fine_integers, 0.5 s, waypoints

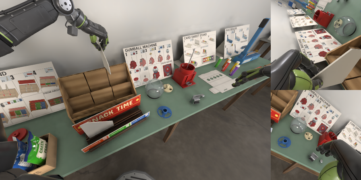R 377 -323 337, 0 1 -100, 89 46 0, 96, tips 15 -12 123, 21 106 124, 4 106 125, -13 107 122, -28 104 102. L 612 275 347, 31 21 -93, -48 87 3, 0, tips 16 -38 124, 22 -53 126, 4 -52 124, -12 -48 122, -28 -49 109. Base. Head 9 45. Camera 103 12 582, 70 11 -71, 16 -99 0
37727,-32262,33682,-16344,-26718,-168,9600,1495,-1203,12307,2111,10564,12424,396,10632,12533,-1254,10668,12163,-2814,10435,10223,61151,27501,34739,-6854,26863,1776,0,1584,-3796,12418,2160,-5267,12570,405,-5155,12408,-1227,-4850,12185,-2797,-4903,10882,0,0,0,1578,7871

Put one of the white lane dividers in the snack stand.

37767,-32304,33665,-16341,-26712,-178,9600,1492,-1200,12307,2112,10562,12425,393,10631,12533,-1256,10666,12164,-2816,10434,10224,61217,27360,34184,-6196,27130,1696,0,1731,-5411,11853,1960,-4067,12170,411,-4916,12318,-1169,-4542,12041,-2777,-4988,10881,-3,-1,0,1575,7870
